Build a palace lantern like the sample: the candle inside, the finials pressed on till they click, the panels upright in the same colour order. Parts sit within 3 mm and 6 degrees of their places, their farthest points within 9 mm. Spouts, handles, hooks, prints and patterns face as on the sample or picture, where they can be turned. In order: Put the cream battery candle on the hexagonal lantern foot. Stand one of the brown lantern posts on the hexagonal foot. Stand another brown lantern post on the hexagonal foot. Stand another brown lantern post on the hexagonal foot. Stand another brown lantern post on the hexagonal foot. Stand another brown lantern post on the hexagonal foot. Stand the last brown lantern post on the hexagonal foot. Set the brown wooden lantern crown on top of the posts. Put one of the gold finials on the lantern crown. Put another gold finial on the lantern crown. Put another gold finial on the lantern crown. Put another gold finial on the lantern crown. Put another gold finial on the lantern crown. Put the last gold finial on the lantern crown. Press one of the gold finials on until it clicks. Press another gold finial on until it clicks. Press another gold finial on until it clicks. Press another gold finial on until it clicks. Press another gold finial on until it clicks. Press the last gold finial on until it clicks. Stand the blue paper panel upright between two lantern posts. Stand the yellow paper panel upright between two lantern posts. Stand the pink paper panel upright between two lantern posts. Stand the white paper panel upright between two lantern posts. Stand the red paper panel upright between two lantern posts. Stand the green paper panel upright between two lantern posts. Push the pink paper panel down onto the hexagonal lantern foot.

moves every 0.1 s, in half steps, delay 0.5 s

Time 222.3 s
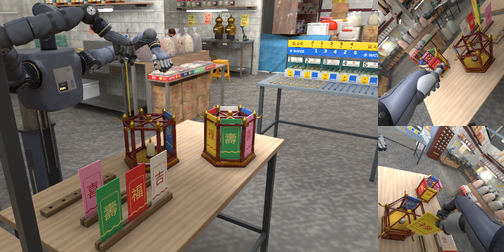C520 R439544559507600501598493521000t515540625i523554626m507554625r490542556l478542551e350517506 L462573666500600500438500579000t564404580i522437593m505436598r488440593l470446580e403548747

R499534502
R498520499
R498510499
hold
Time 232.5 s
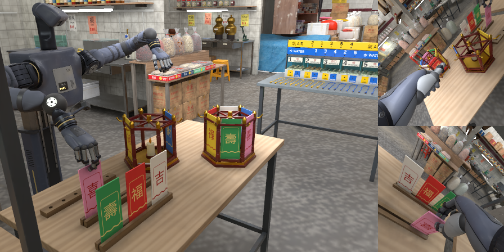C520 R421612475504600497583495445006t515536624i524558625m506556625r490540566l479539560e319552488 L462573666500600500438500579000t564404580i522437593m505436598r488440593l470446580e403548747

Rt502518493i498495497m500492496r500500497
Ri498493497l501500497
R500496500m499492496r500500497
R500482500i498492497r500500497l501501497e497492501
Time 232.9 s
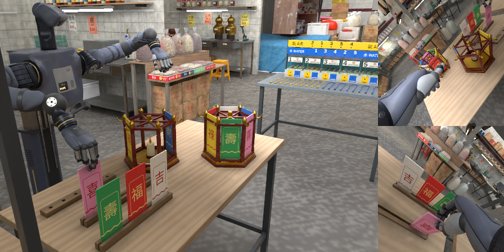C520 R421612475504600497583495445002t515537625i524553626m506554626r490540566l479539560e319552488 L462573666500600500438500579000t564404580i522437593m505436598r488440593l470446580e403548747

R500462500e495486501
R500446500r500500497l500500498e495488501
R499436502m500492496r500500497l500500498e496484502
R504422509
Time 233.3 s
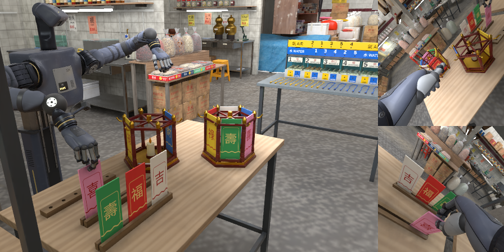C520 R421612475504600497583495445000t515540624i524554625m507554625r490540563l479539557e319552488 L462573666500600500438500579000t564404580i522437593m505436598r488440593l470446580e403548747

R512410519r499501498l500501498
R523410536
R533416554
R542430571r500501499l500501499e550456510
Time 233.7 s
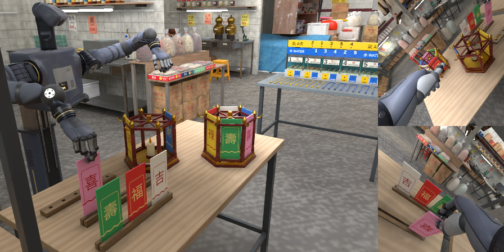C520 R421603475504600497583495445000t515540624i523554625m505553625r491540560l479540554e318550488 L462573666500600500438500579000t564404580i522437593m505436598r488440593l470446580e402548747

R548444581e556452514
R552454586e561454519
R552458586t501515495r500501499l500500499e565456524
R552458586499500497500e566460526
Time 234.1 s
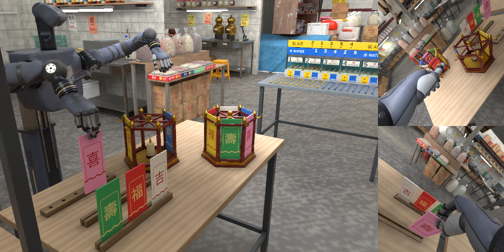C520 R424587480505600497583495445000t515540624i523554625m506553625r490540558l479541552e321544489 L462573666500600500438500579000t564404580i522437593m505436598r488440593l470446580e403548747

R554458587e567458532
R551460587e569456540
R553458588
R553460588
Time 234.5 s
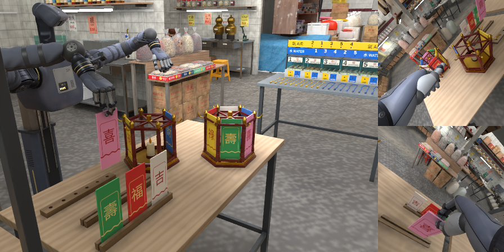C520 R435572499504600497583495445000t515540624i523554625m506553625r490541557l478542552e333534492 L462573666500600500438500579000t564404580i522437593m505436598r488440593l470446580e403548747

R552460586
R552460586e564466560
R552458586e562466568
R551458587e562472573
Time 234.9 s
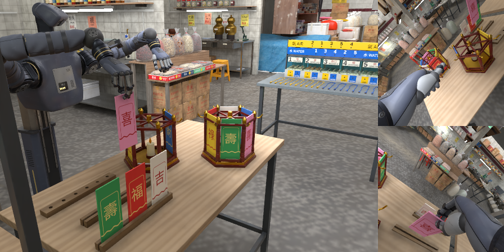C520 R445564516505600496583494445000t515540624i523554625m506553625r490542556l478542551e347525500 L462573666500600500438500579000t564404580i522437593m505436598r488440593l470446580e403548747

R551458587e560478576
R552460586e558482580
R551464583e555488585
R545486577499500497500e549498575
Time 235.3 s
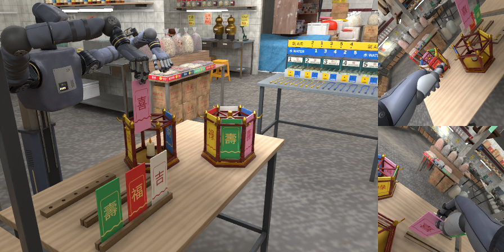C520 R458554537505600496583494445000t515540624i523554625m506553625r490542556l478541551e362518512 L462573666500600500438500579000t564404580i522437593m505436598r488440593l470446580e403548747

R540508567e541508561
R525528537e526512531
R507536511
R499530497
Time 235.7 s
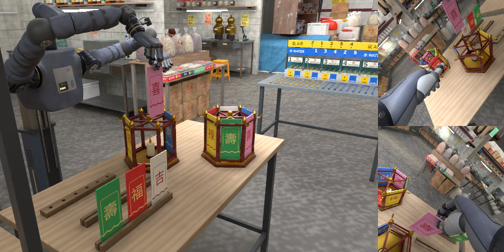C520 R470545557505600497583494445000t515540624i523554625m506553625r490542556l478541551e376512529 L462573666500600500438500579000t564404580i522437593m505436598r488440593l470446580e403548747

R499516495
R498506499
hold
hold
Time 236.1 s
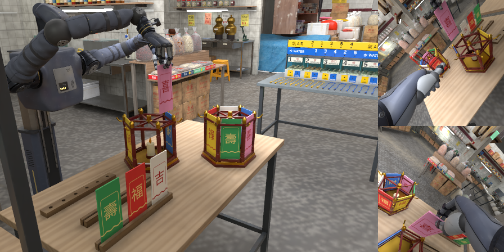C520 R477548569506600496583493445000t515540624i523554625m506553625r490542556l478541551e384513542 L462574666500600500438500579000t564404580i522437593m505436598r488440593l470446580e403548747

hold
hold
hold
R498498499
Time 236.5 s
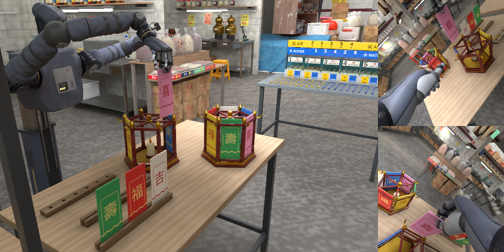C520 R477552568506600496583493445000t515540624i523554625m506553625r490542556l478541551e385515541 L462573666500600500438500579000t564404580i522437593m505436598r488440593l470446580e403548747

R498498499
R498498499499500502500
hold
R500500500
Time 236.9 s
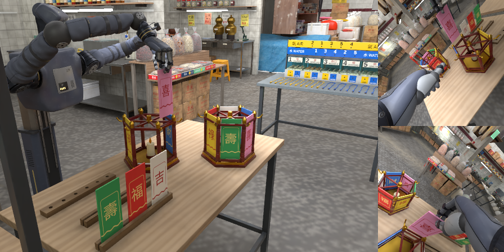C520 R477552568506600496583493445000t515540624i523554625m506553625r490542556l478541551e385515541 L462573666500600500438500579000t564404580i522437593m505436598r488440593l470446580e403548747

hold
R498502499
R496504495503496499500
R494504494
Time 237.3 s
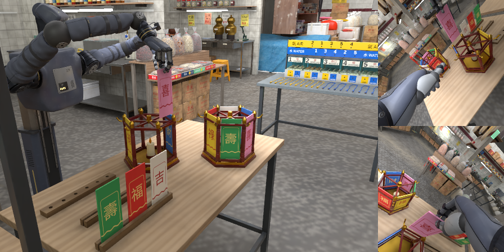C520 R477551568506600496583493445000t515540624i523554625m506553625r490542556l478541551e384515541 L462573666500600500438500579000t564404580i522437593m505436598r488440593l470446580e403548747

R495504493503496499500
R496510495503496499500
R498524499
R499532502
